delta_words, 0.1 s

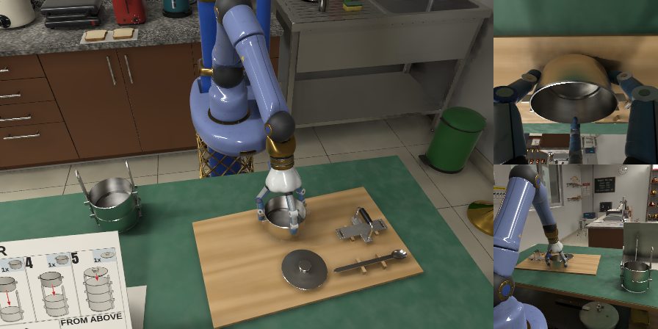R 101 756 629, 9 94 -32, 96 -18 -23, 109, tips 0 -66 148, 54 30 147, -52 29 147. Base. Camera 800, 0 67 74, 100 0 0

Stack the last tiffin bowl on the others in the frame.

R left 1 up 26 near 1 tipaway 0 close 15t500510501i483491500m516492500 B500500500
